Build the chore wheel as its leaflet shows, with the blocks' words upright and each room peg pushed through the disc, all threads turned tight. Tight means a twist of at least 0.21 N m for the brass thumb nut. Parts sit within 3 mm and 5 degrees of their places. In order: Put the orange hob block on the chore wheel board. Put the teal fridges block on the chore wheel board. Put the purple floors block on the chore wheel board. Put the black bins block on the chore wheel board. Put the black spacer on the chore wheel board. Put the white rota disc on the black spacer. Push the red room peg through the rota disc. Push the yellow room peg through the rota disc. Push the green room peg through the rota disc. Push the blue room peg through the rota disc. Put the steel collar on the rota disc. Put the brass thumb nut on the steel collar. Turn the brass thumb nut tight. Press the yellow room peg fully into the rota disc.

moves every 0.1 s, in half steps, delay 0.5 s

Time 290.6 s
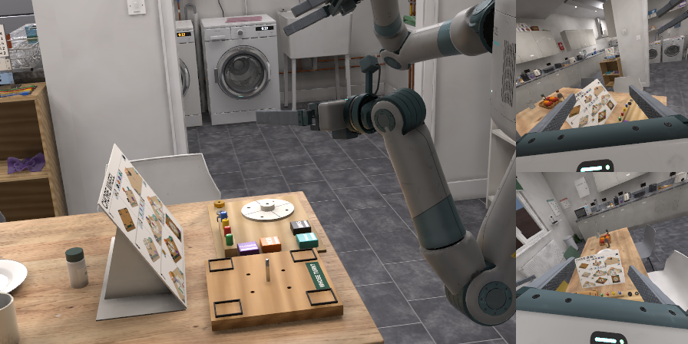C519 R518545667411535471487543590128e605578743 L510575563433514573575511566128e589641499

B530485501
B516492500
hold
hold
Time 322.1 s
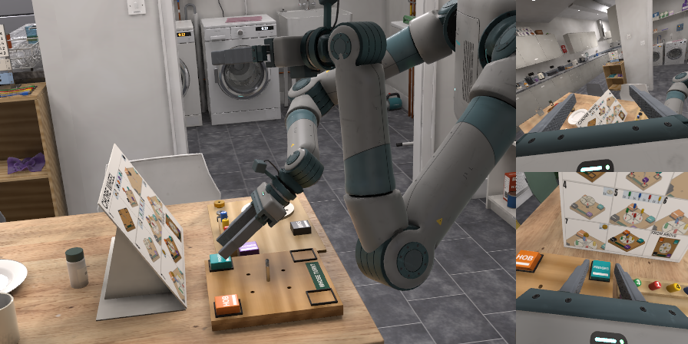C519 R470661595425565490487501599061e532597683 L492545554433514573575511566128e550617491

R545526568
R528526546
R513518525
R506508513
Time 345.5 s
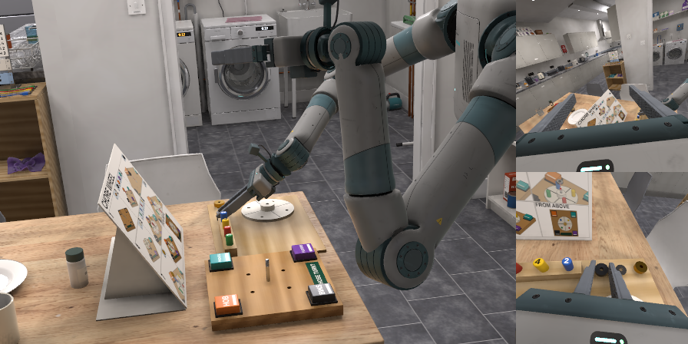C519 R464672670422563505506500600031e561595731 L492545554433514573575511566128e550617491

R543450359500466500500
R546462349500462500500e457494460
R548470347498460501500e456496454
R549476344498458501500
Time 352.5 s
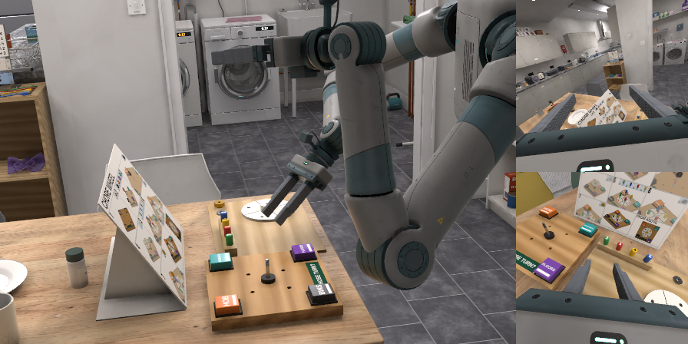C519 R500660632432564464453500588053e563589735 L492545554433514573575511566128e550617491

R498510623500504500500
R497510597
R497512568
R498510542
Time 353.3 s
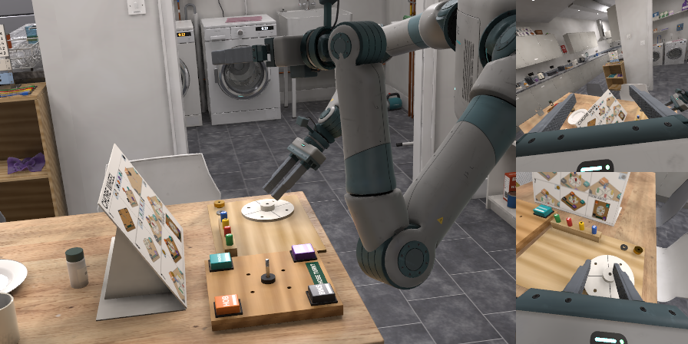C519 R500662677429565472463500593053e591575755 L492545555433514573575511566128e550617491

hold
hold
hold
R501498496
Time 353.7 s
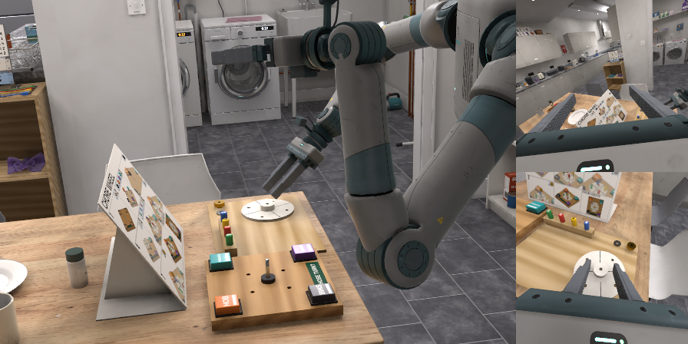C519 R499664683429565472464500593053e593574756 L492545555433514573575511566128e550617491

hold
hold
R501498498
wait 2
R499510498
R497522497
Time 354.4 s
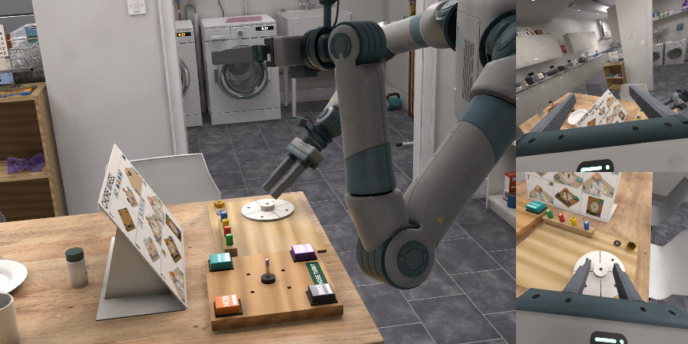C519 R499664682429565472464500593053e593574756 L492545555433514573574511566128e550617491

R490534495
R488538493
R488534493
R490528495
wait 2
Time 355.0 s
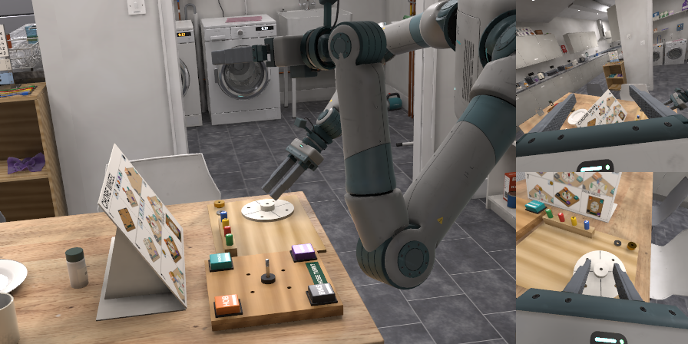C519 R499665682429565472464500593053e592575756 L492545555433514573574511566128e550617491

hold
R501500498
R502500499500500500460
R502498499500500500460
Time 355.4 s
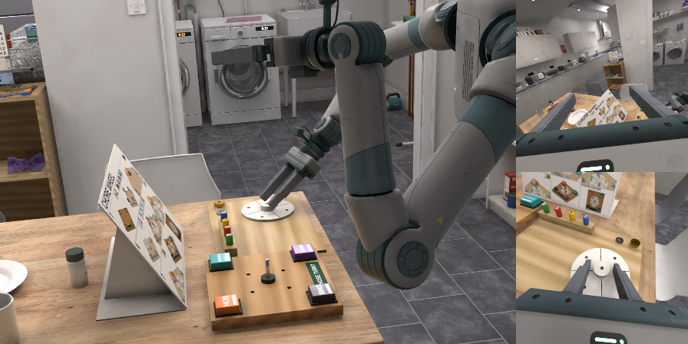C519 R497671681429565472464500593053e590579754 L492545555433514573574511566128e550617491

R502498499500500500460
hold
hold
hold
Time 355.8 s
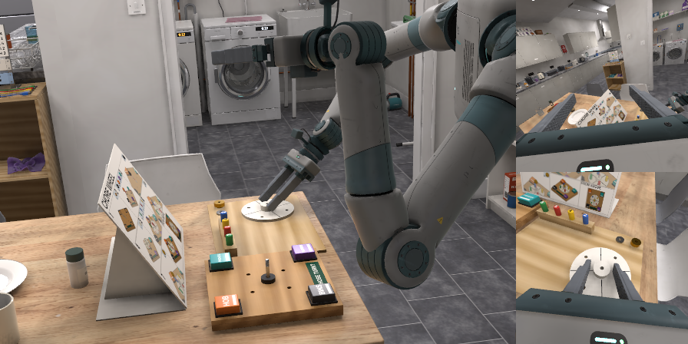C519 R496672681429565472464500593053e589580753 L492545555433514573574511566128e550617491

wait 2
R501482496
R502466485
R500450456e474482495
R501444423500502500500e454492484
R500444392500506500500e434514467
R499448373500510500500e417530451
R500454361500514500500e404546434
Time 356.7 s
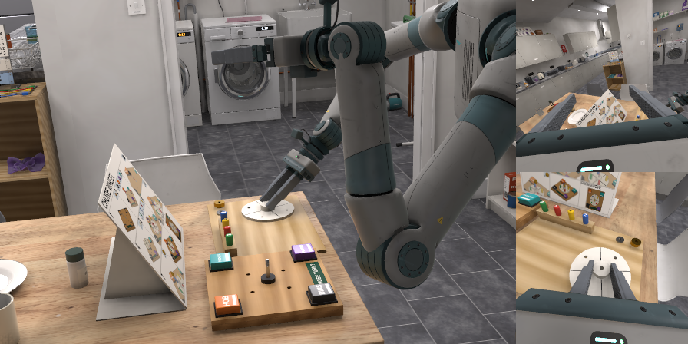C519 R496672681429565472464500593039e589580753 L492545555433514573575511566128e550617491

R500460356501516502500e393556418
R502464356501518502500
R502466354500518500500
R502468354500518500500
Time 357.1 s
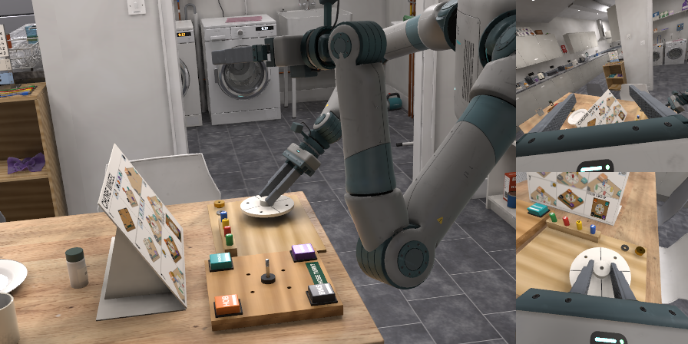C519 R496664672429565473465500594039e584578752 L492545555433514573574511566128e550617491

R502472354500520500500
R502474354500520500500
R502476354500520500500
R500476354500518500500
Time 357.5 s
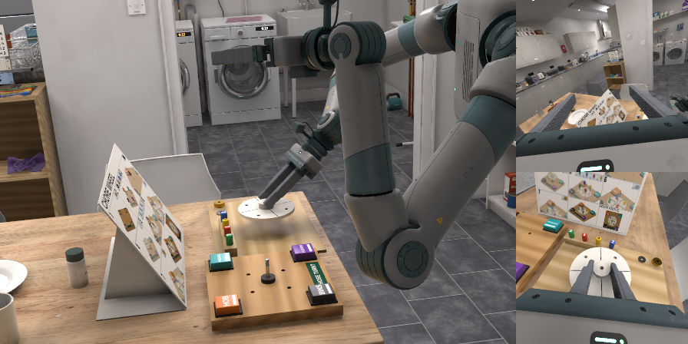C519 R495658651427565479473500596039e569586741 L492545554433514573574511566128e550617491

R502478354501518502500
R502480354499518502500
R504484353498518501500
R502488356498514501500
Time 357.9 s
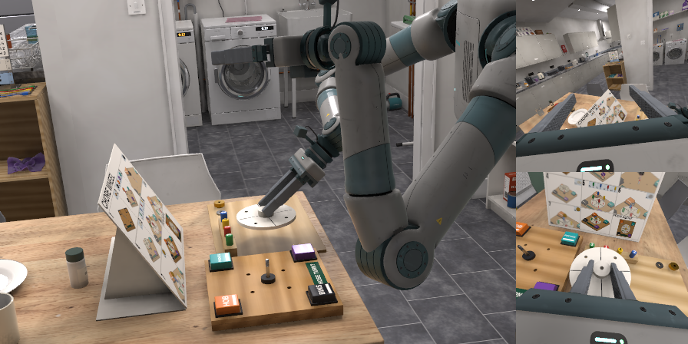C519 R495654628425565487483500599039e552597720 L492545554433514573574511566128e550617491

R502492362
R503496379500504500500
R502502398
R504508426
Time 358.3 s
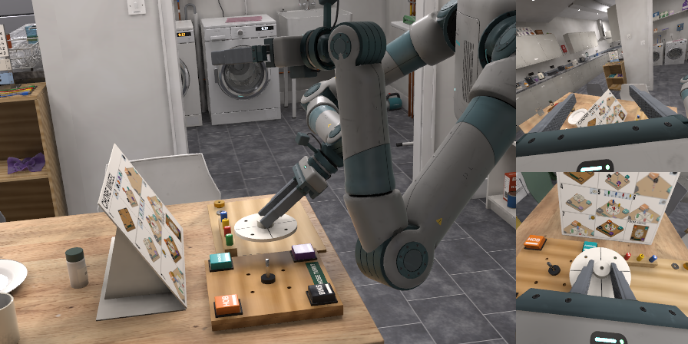C519 R495651605424565495493499600039e540605693 L492545554433514573574511566128e550617491

R503512451
R503510474
hold
hold
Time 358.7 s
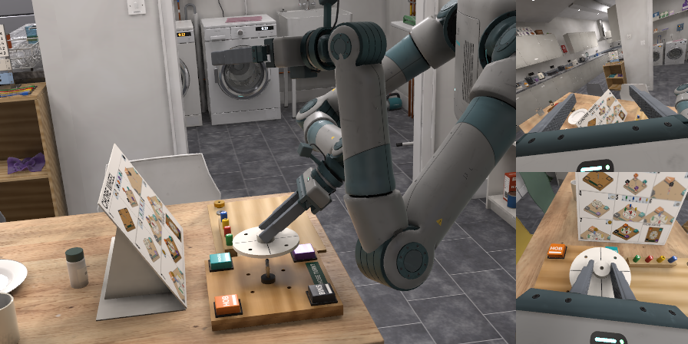C519 R494650584424565500499500600039e536609668 L492545554433514573574511566128e550617491

hold
hold
hold
hold
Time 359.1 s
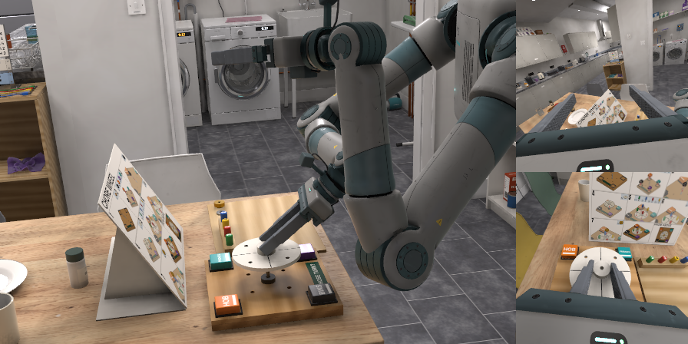C519 R495652573424565500500500600039e536610658 L492545554433514573574511566128e550617491

R504498505
hold
hold
hold
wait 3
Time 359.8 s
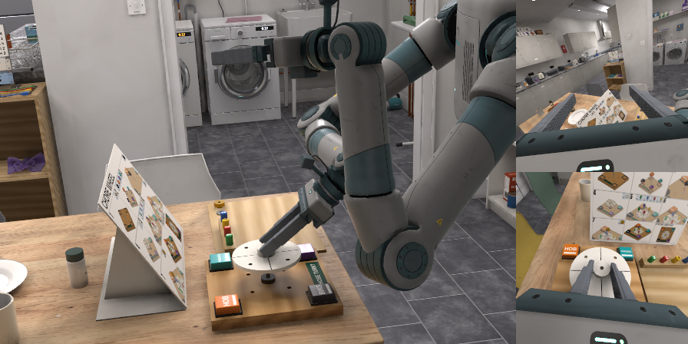C519 R495652573424565500499500600039e536610657 L492545554433514573574511566128e550617491

hold
R501502502499500502500
R502510501
R502522501
R502532501
R502544501
R501552504
R503548503
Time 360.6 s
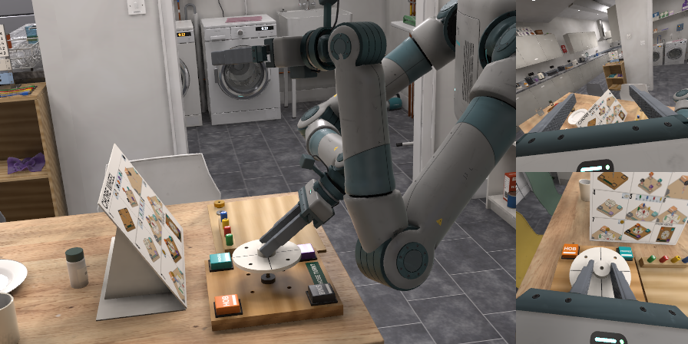C519 R495653573424565500499500600039e537610658 L492545554433514573575511566128e550617491

R503548503
R503550503
hold
hold
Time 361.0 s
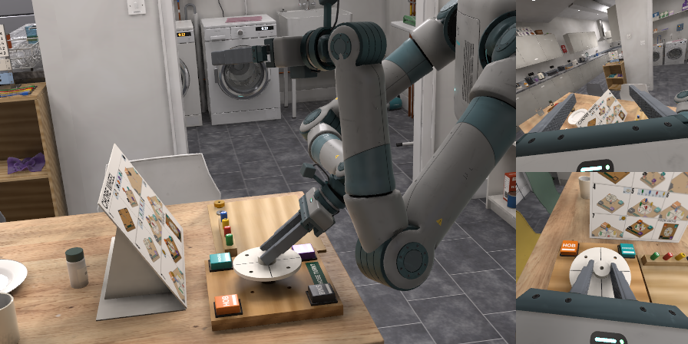C519 R495658573423564499499500600039e538612658 L492545554433514573574511566128e550617491

hold
hold
hold
R501498504500500500515
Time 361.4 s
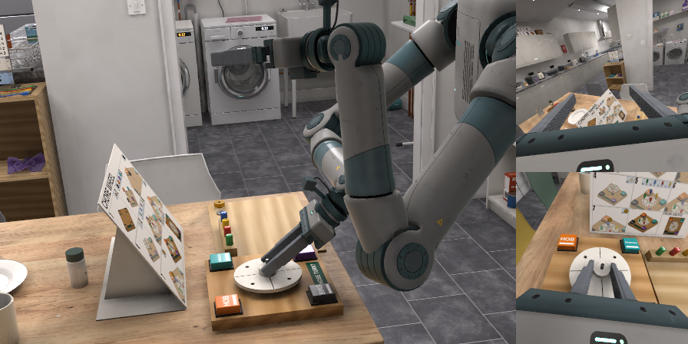C519 R495664573424565499499500600039e540615658 L491545554433514573574510566128e550617491

hold
hold
hold
R504494501
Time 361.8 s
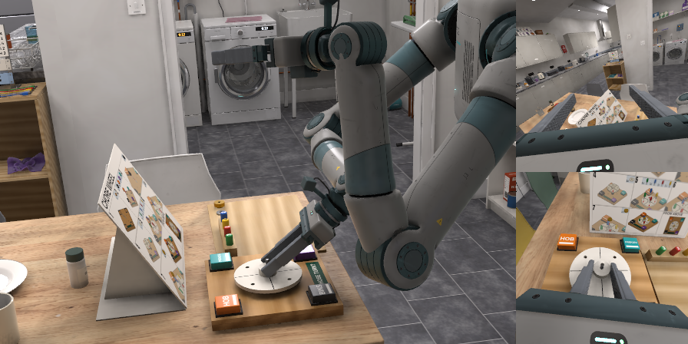C519 R495664573424565499499500600039e540615658 L492545554433514573574511566128e550617491

R510480499
R517464501
R523450502
R524444505
R515448525
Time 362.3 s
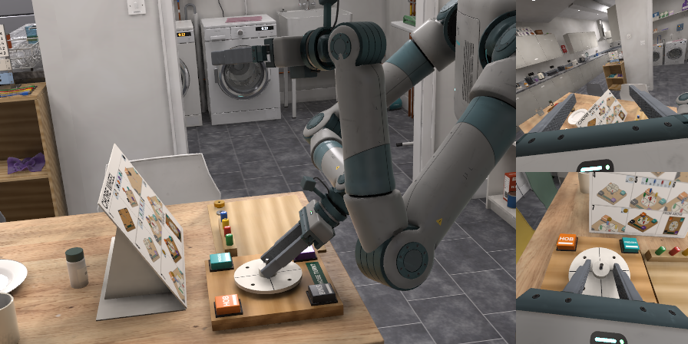C519 R495664574424565499499500600054e540615659 L492545554433514573575511566128e550617491

R500460550500498500493
R481474585500490500500
R464482612501482502485
R452488630499474502500
